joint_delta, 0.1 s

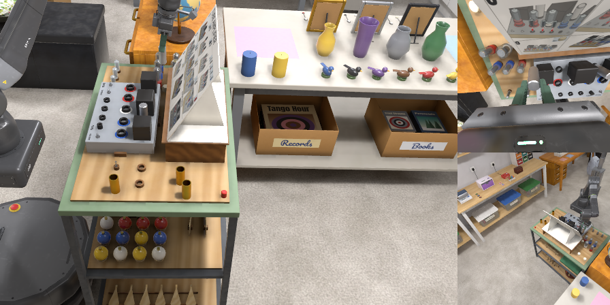R joints -36 47 48 5 92 35, 580 318 227, -16 0 -99, 1 -100 0, 25. Torso joints 429. Base. Camera 713 -1134 1068, 7 73 -68, 100 -3 7

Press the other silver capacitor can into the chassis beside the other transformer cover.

R517455569498479481487 B500500500
